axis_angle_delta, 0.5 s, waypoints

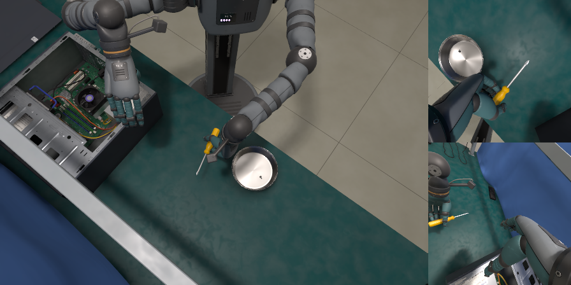R 403 -305 308, 0 0 -100, 100 0 0, 96, tips 15 -12 123, 21 106 124, 4 106 125, -13 107 122, -28 104 102. L 453 -127 92, -54 -54 -64, -48 -43 77, 12, tips 15 -33 124, 21 -60 126, 4 -60 125, -12 -61 122, -27 -63 109. Camera 807 -176 1034, -35 7 -93, 13 99 2

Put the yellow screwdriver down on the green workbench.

right position: 0.0 0.0 0.0; rotation: 0.94 0.34 0.00 0.1
left position: -0.6 -0.2 -3.4; rotation: 0.66 -0.69 -0.30 25.8; gripper: 1.2; index: 0.0 0.0 0.0; middle: 0.0 0.0 0.0; ring: 0.0 0.0 0.0; little: 0.0 0.0 0.0
